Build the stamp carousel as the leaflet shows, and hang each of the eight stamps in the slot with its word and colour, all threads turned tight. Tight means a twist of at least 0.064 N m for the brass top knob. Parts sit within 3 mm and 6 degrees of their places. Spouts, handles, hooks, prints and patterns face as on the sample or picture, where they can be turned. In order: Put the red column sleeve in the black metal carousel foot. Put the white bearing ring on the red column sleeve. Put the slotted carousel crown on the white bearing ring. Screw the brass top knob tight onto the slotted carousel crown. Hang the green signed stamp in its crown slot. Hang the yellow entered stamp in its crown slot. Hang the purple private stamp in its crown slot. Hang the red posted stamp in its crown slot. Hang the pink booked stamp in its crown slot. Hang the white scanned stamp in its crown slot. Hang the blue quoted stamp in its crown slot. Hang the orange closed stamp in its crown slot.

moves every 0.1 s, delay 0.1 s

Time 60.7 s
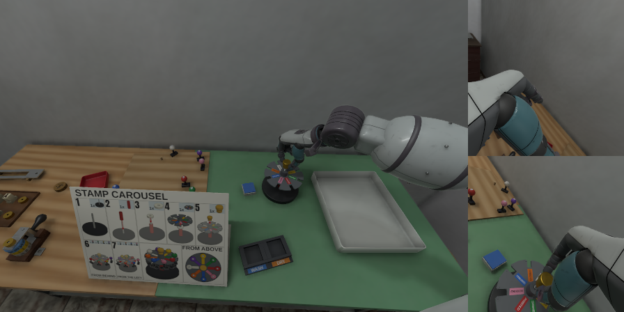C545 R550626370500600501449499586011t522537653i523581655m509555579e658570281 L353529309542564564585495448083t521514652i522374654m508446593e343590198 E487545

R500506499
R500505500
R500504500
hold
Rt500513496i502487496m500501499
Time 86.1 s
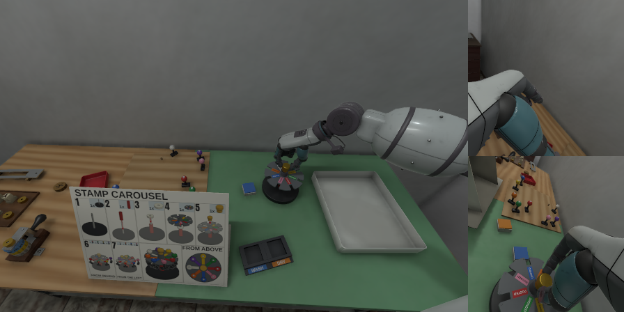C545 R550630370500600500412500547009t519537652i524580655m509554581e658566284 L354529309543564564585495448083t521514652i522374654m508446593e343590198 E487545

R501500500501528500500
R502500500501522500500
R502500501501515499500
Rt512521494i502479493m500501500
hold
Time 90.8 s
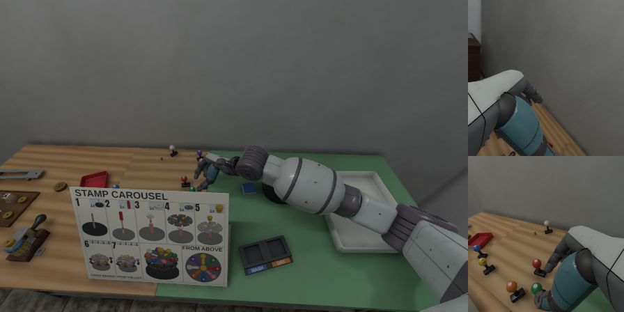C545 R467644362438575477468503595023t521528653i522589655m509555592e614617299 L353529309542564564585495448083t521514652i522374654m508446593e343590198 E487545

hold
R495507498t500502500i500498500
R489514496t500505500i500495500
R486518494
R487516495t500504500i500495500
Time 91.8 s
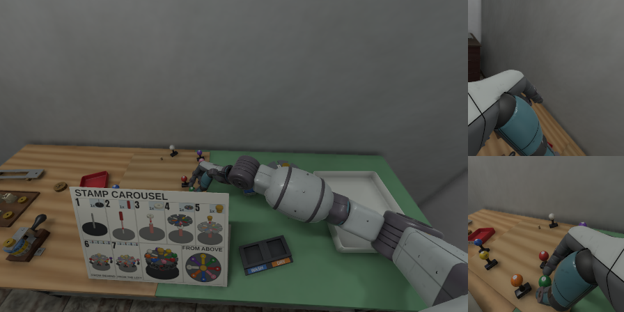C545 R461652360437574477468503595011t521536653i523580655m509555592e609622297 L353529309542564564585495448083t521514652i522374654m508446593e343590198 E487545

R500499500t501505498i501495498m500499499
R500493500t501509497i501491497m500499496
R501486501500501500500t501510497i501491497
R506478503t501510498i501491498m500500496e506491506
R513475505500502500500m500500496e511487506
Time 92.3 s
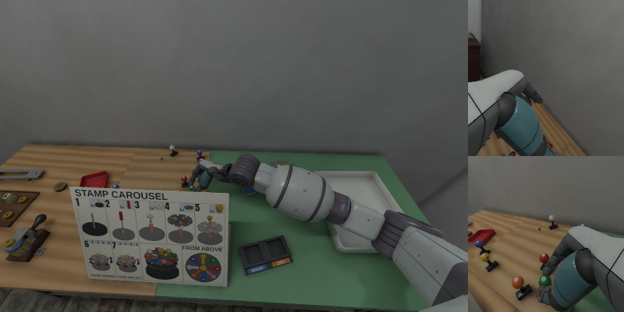C545 R461649360437574477469503595008t521537653i523578654m509554589e609622298 L353529309542564564585495448083t521514652i522374654m508446593e343590198 E487545

R526480513500505500500m500500496e520485500
R538489519500507500500m500500496
R547495524500508500500
R550497525500508500500m500500496
R551497525500508500500
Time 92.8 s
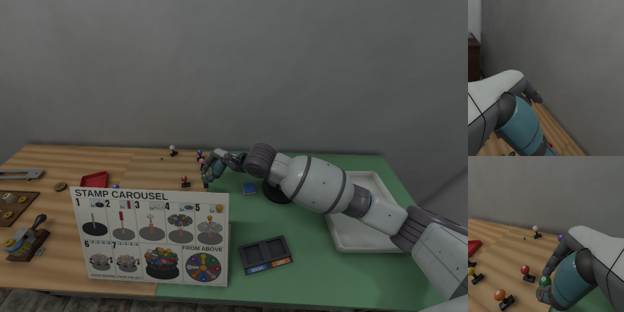C545 R476641368435574483478503597008t521538653i523578655m509554583e620615296 L353529309543564564585495448083t521514652i522374654m508446593e343590198 E487545

R550497525500508500500e531479489
R550497525500508500500m500501498
R550497525500508500500
R551497525500509500500
R550496525500509500500
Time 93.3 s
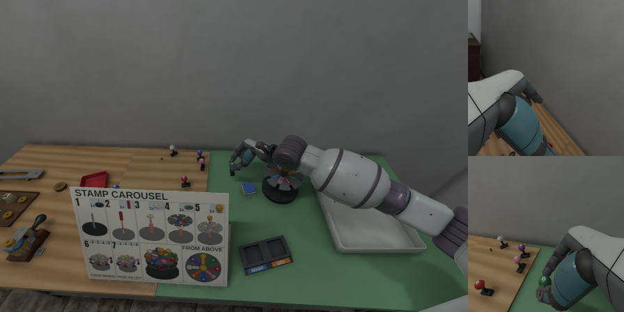C545 R503639381433574493492503600008t521538653i523578655m509555579e635605290 L353529309543564564585495448083t521514652i522374654m508446593e343590198 E487545

R550497525500509500500
R550497525500508500500e521478491
R551498522500508500500e521477490
R553497520500509499500e520478488
R554498514500509499500e521478484
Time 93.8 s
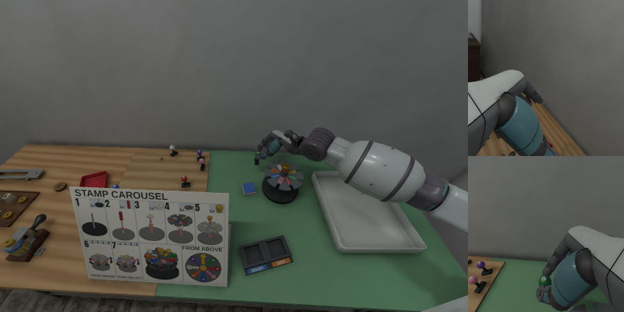C545 R530637394433574503508503600009t521538653i523578655m509555579e647594284 L354529309543564564585495448083t521514652i522374654m508446593e343590198 E487545

R556498509500509500500e523475481
R556501499500509500500e525471477
R554500491500509500500
R550500480500509500500
R546500472500508500500e526450472
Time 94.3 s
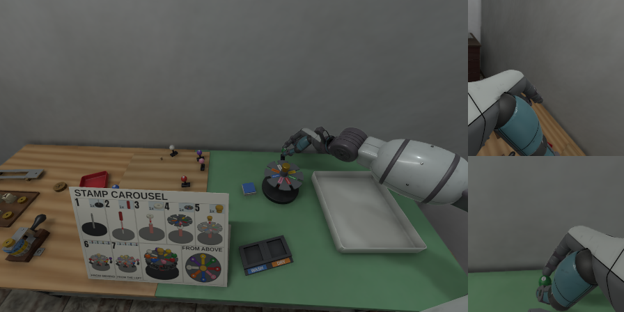C545 R559637397434574514524503597009t521538653i523578655m509555579e659579273 L353529309543564564585495448083t521514652i522374654m508446593e343590198 E487545

R536500466500508499500e524439477
R528500463500507499500e517434486
R520501460500507500500e511435492
R512501458499507500500
R506500456499507500500
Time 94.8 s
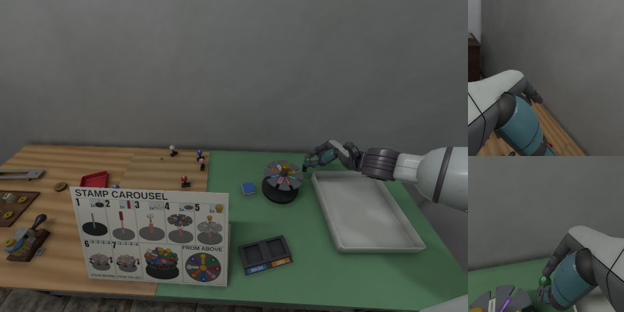C545 R578637380437574524538502593009t521538653i523578655m509555579e669549263 L353529309542564564585495448083t521514652i522374654m508446593e343590198 E487545

R496499457500506500500
R485499459500506501500
R481501470499505501500
R483500483499504500500
R490501494
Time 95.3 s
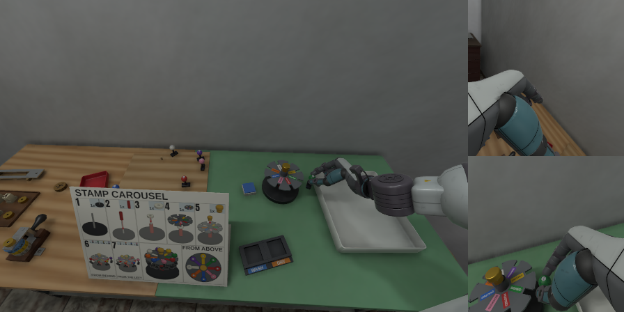C545 R575637359440574531548503588009t521538653i523578655m509555579e670534262 L354529309542564564585495448083t521514652i522374654m508446593e343590198 E487545

hold
hold
R500500500
hold
hold
R495500503500502500500
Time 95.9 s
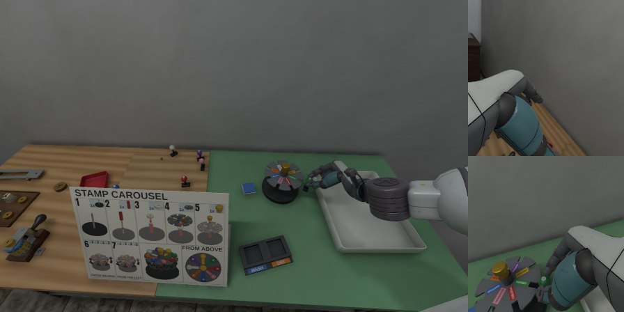C545 R572637358441574531549503587009t521538653i523578655m509555579e670536262 L353529309542564564585495448083t521514652i522374654m508446593e343590198 E487545

R489500505500504499500
R485501506
R485501507
R488503507
R492504505
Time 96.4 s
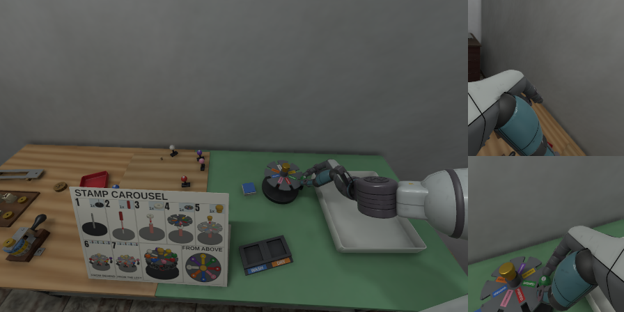C545 R567637360443575533552503585009t521538653i523578655m509555579e670547262 L353529309542564564585495448083t521514652i522374654m508446593e343590198 E487545

R496503502
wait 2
R500500500
Rt501507498i501493498
Rt500502499i500498499
Rt500499500i500501500
hold
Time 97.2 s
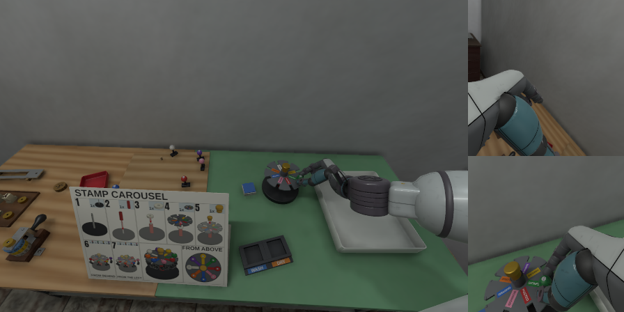C545 R564638361443575533552503585010t521537653i523579655m509555579e669553262 L353529309542564564585495448083t521514652i522374654m508446593e343590198 E487545

Rt500499500i500501500
hold
Rt500497500i499503500
Rt500494500i499506500m500499504
Rt500493500i499508500m500500507
Rm500500507
Rm500500508
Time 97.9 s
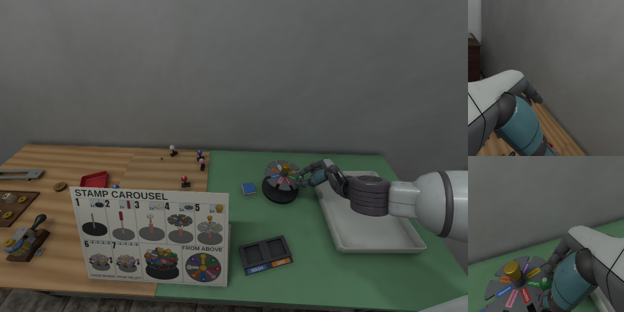C545 R564638361443575533552503585021t521529653i522587655m509555584e669553262 L353529309542564564585495448083t521514652i522374654m508446593e343590198 E487545

Rm500500503
Rm500500503
Rm499500503
R500499500
R500494500m500500502
R500486500
R500473502
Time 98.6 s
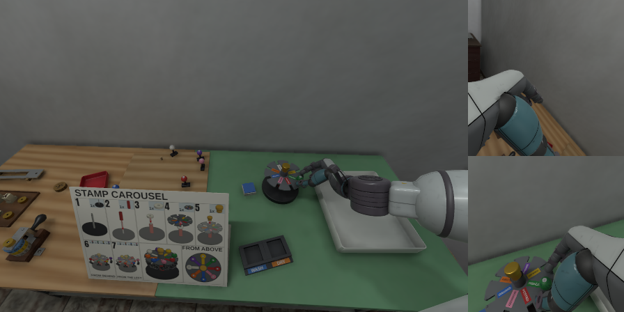C545 R564638361443575533552503585023t521528653i522589655m508554592e669552262 L353529309542564564585495448083t521514652i522374654m508446593e343590198 E487545

R500464503500498500500
R498467506500494500500
R492477508500491500500
R478490507499488500500
R464499505500486500500
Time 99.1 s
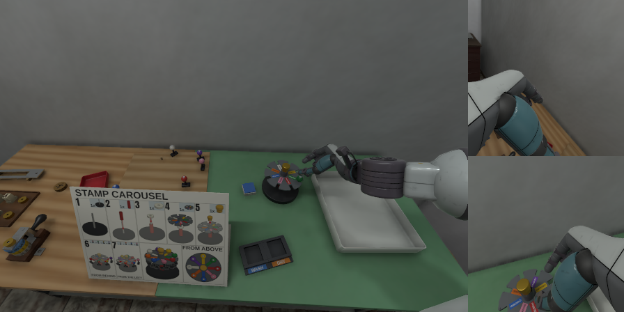C545 R563623364440575529546503589023t521528653i522589655m509554592e670540263 L354529309542564564585495448083t521514652i522374654m508446593e343590198 E487545

R453505504500484500500e492561510
R447505503500483500500
R444503503500482500500
R444504503500481501500
R444504503500481501500
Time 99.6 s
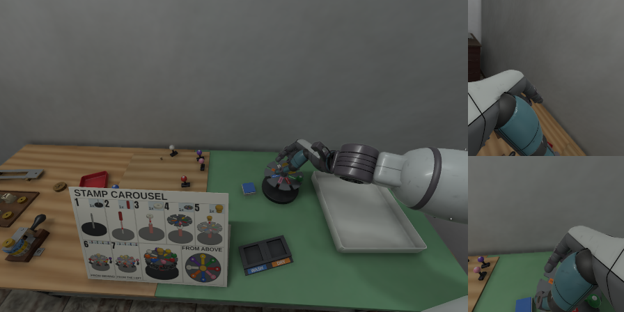C545 R539624365435576510519503598023t521528653i522589655m509554592e664568269 L354529309542564564586495448083t521514652i522374654m508446593e342590198 E487545

R445505503500482500500e471537532
R445505503500482500500
R445504503500481501500
R444506502500481501500
R444505503500482500500
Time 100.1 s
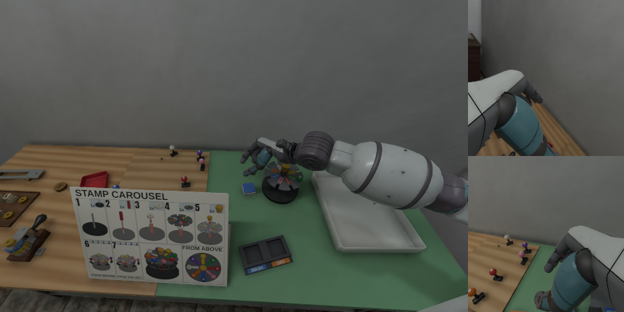C545 R509627366435575487485504599023t521528653i522589655m509554592e648589286 L353530310542564564586495448083t521514652i522374654m508446593e343590198 E487545

R444505503500482500500
R444504503500482500500e456515538
R445505503500482500500e453512537
R444505503500482500500e450512535
R444505503500482501500e447511533
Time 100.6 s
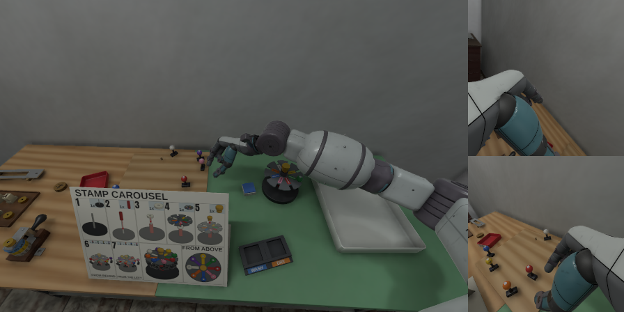C545 R479629366443575466453504588023t521528653i522589655m509554592e625599307 L353529309542564564586495448083t521514652i522374654m508446593e343590198 E487545

R443504502500482501500
R443504503500483500500
R443504502501483500500
R443504502501482500500
R443504502500482500500
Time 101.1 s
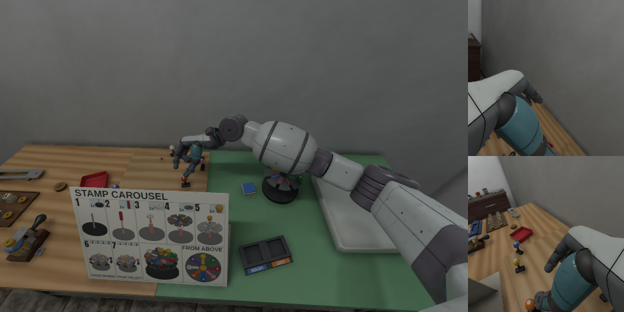C545 R450631367457575449427504568023t521528653i522589655m509554592e594603323 L353529309542564564586495448083t521514652i522374654m508446593e343590198 E487545

R442505502500482500500
R443505502500482500500e426492516
R444506500501483500500e425488512
R448508500501484500500e426487506
R460517494501485500500e438493499
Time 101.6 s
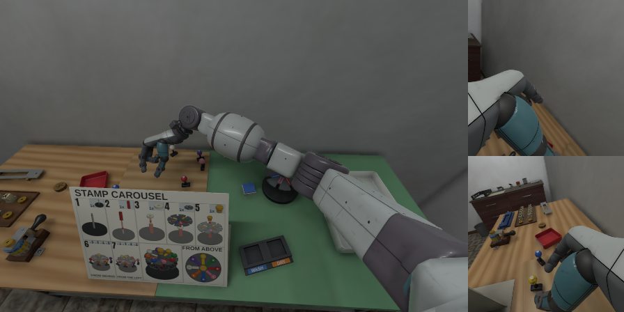C545 R421633367476574437408504539023t521528653i522589655m509554592e555601332 L354529309542564564586495448083t521514652i522374654m508446593e343590198 E487545

R475525490501488500500e456499495
R489525490501492500500
R496516493500496500500
R500509496500498500500
hold
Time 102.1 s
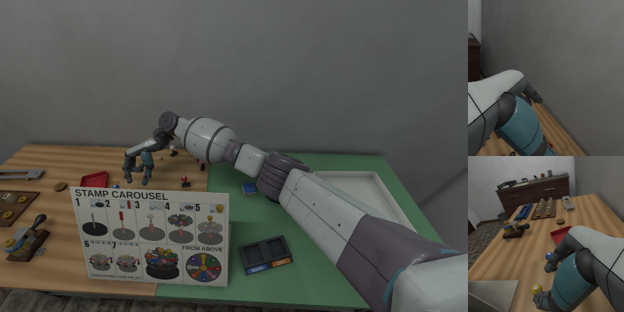C545 R409643363489575434402504521023t521528653i522589655m509554592e533600330 L353529309542564564585495448083t521514652i522374654m508446593e343590198 E487545

hold
hold
R499507495t500501500i500498500
R498514489t501504500i501494500
R498518486
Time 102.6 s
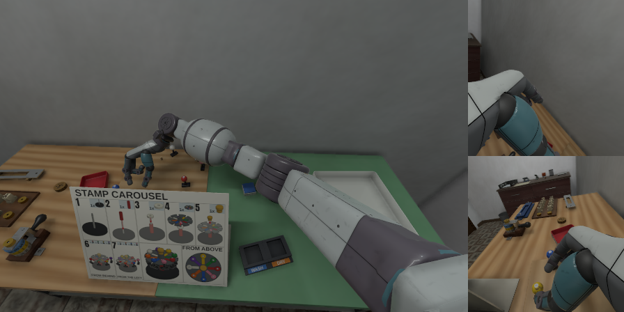C545 R409645362489575434402504520023t521528653i522589655m509554592e533601330 L353529309542564564585495448083t521514652i522374654m508446593e343590198 E487545

R498516487501500501500t500504500i500494500
R499511492t500503500i500495500
R500504497t500503500i501495500
Rt500503500i501494500
Rt500503500i501495500
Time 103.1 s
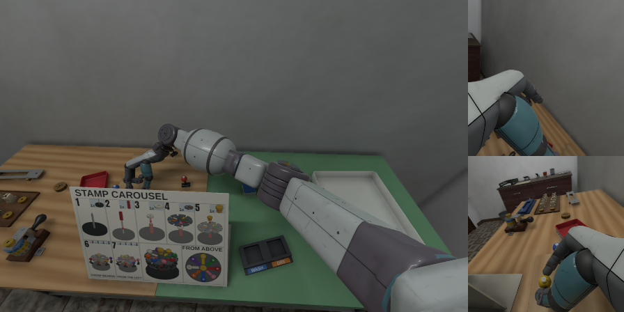C545 R408651357489575435402503520013t522534653i523580655m509554592e534606327 L353529309542564564585495448083t521514652i522374654m508446593e343590198 E487545

Rt500500501i500499500
R500499500t500503500i500496499
R500494500500501500500t501507498i501493497m500500497
R501486500500502500500t501510497i502490497m500499496
R504473501500505500500t501510497m500500496e518493508
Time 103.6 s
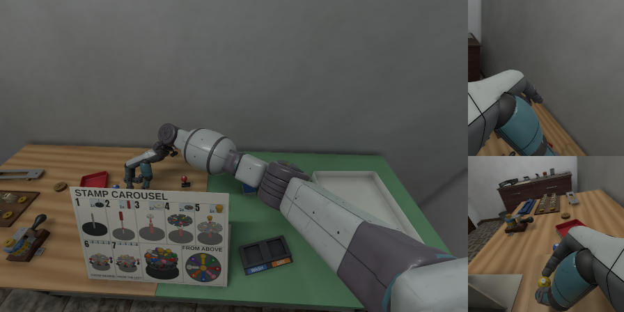C545 R408651357489575435402503521010t522535653i524576655m509554592e535606327 L353529309542564564585495448083t521514652i522374654m508446593e343590198 E487545

R509464502500508500500t501511498i501490498m500500496e528492510
R523467507500512500500t501510498m500500496e543496508
R537478510499515500500i501490497m500500496e555502503
R548487514499517501500e565505498
R554491516499518501500m500500496
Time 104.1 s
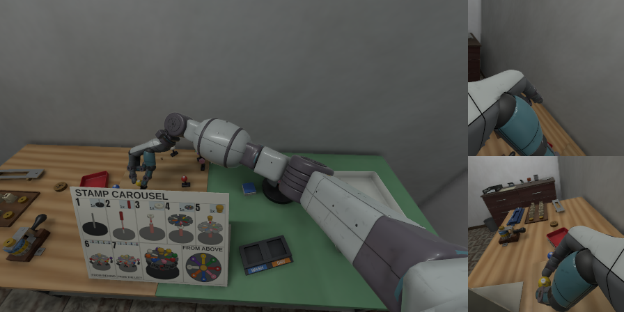C545 R416636360478575438407503537009t521536653i524575655m509554585e553603331 L353529309543564564585495448083t521514652i522374654m508446593e343590198 E487545

R556494517499519500500
R556494517499519500500m500500496
R555494516500519500500e562496485
R555495516500519500500m500501498e560494483
R555494516500519501500e557492481
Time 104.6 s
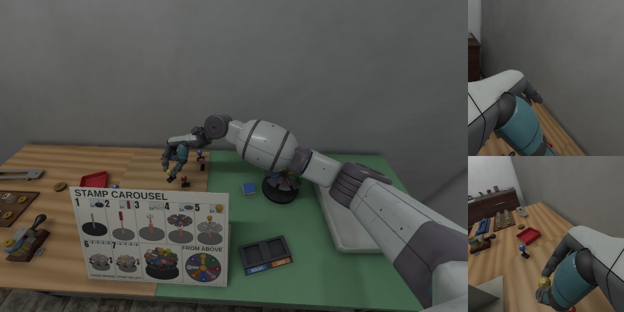C545 R444633369458575449425503566009t521536653i524575655m509554580e588604325 L353529309543564564585495448083t521514652i522374654m508446593e343590198 E487545

R555495516499518501500
R554494516499518500500
R554494516500519500500
R554495515500519500500
R554494515500519500500
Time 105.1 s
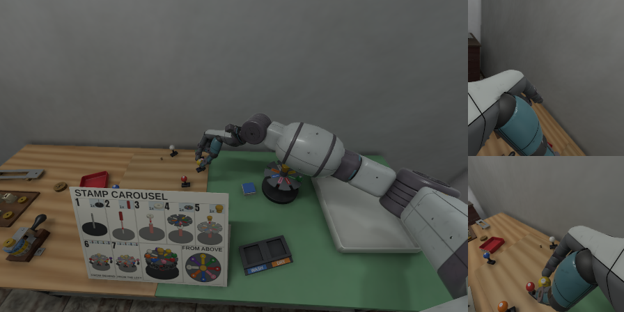C545 R472629378442574466452503588009t521536653i524575655m509555579e615600313 L353529309543564564585495448083t521514652i522374654m508446593e343590198 E487545

R554494516500519500500e538487476
R554495516500519500500
R553495516500519500500
R552495515500519499500
R553494515500519499500
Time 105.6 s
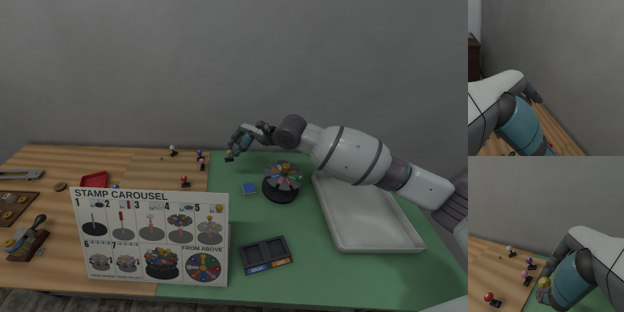C545 R501626387434574488485502599009t521536653i524575655m509555579e635594299 L353529309543564564585495448083t521514652i522374654m508446593e343590198 E487545

R553494515500519500500e525487478
R553495515500519500500e523486479
R553496515500519500500e520487480
R553497513500519500500
R553501510499520500500
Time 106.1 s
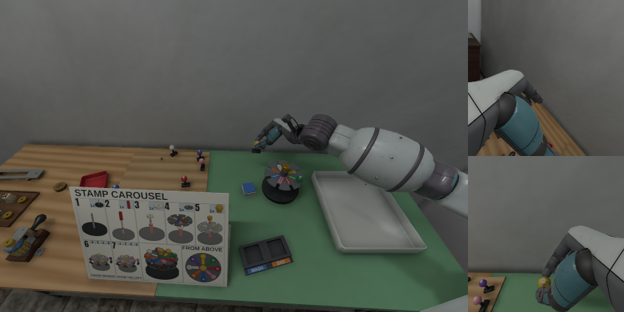C545 R529623396433574512520503598009t521536653i524575655m509555579e648588287 L353529309543564564585495448083t521514652i522374654m508446593e343590198 E487545

R554507505500520499500
R553511500500520499500
R552515492500520500500e518485476
R549516483500520500500
R544517473500520499500t502511497i501491497m500501500
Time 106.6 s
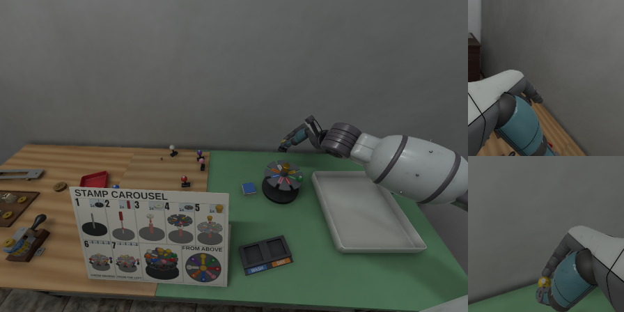C545 R557627398441573534553503585009t521536653i524575655m509555579e657581275 L353529309543564564585495448083t521514652i522374654m508446593e343590198 E487545

R537518464499520499500
R524518458499519499500
R510517458499516500500
R500513467499511500500e500506493
R496509479499507499500e498508498
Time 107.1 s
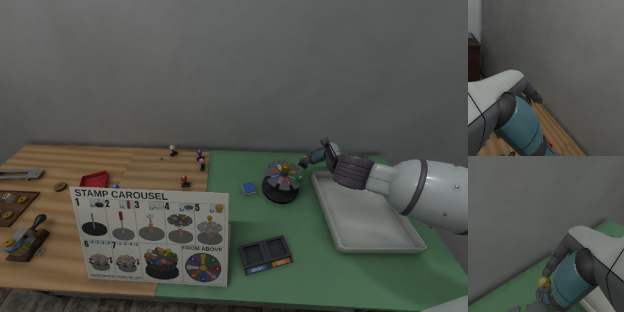C545 R574635380455573551578504563009t521536653i524576655m509556579e664574264 L353529309543564564585495448083t521514652i522374654m508446593e343590198 E487545

R496505490e498507500
hold
R500502499
hold
hold
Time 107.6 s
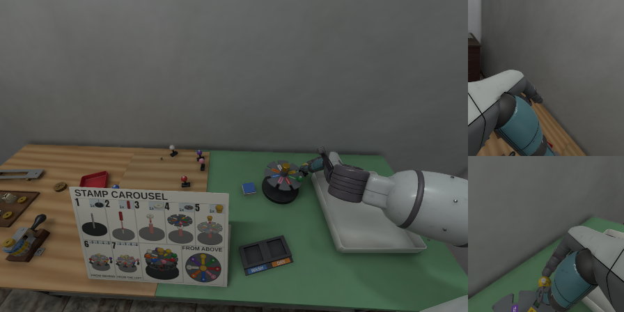C545 R573637375459574554582503558009t521536653i524576655m509556579e664576263 L354529309542564564585495448083t521514652i522374654m508446593e343590198 E487545

hold
R494500498499503501500
R487501496499505502500
R482501495499504502500
R483500496500501500500
R487501503500495500500
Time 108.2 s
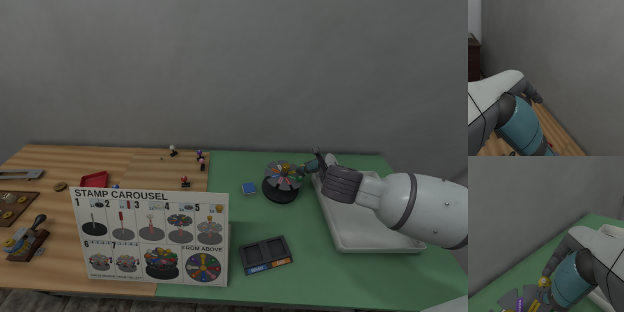C545 R569637373460574554584506554009t521536653i524576655m509556579e661584264 L354529309542564564585495448083t521514652i522374654m508446593e343590198 E487545

R490502510500489500500
R493501516500485500500
R493500516500483500500
R492500516500483500500
R490500513500484500500e504485505
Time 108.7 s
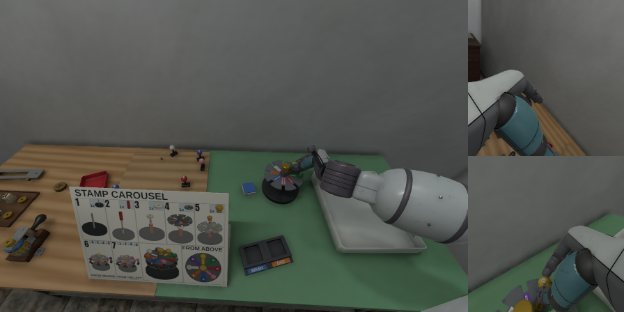C545 R563638378451574546573505569010t521536653i524576655m509556579e661583265 L353529309542564564585495448083t521514652i522374654m508446593e343590198 E487545

R492501510500487501500
R495501507501491501500
hold
hold
hold
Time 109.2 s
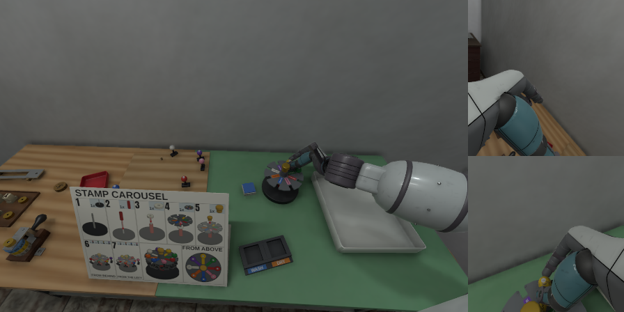C545 R559639382443574536558505581010t521536653i524576655m509556579e661579267 L353530309542564564585495448083t521514652i522374654m508446593e343590198 E487545

R500500500
Rt502508498i501493498
Rt500503500i500498500
Rt500499500i500501500
hold
Rt500499500
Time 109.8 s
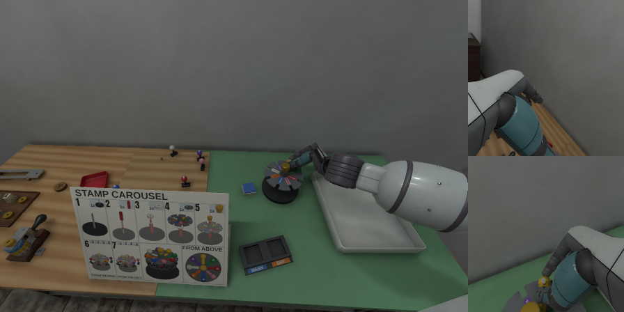C545 R559639383443574536558505581011t521535653i523577655m509556579e661579267 L353529309542564564585495448083t521514652i522374654m508446593e343590198 E487545

Rt500499500i500501500
Rt500497500i499503500
Rt500495500i499507500m500498503
Rt500497500m500499504
Rt500499500m500499509
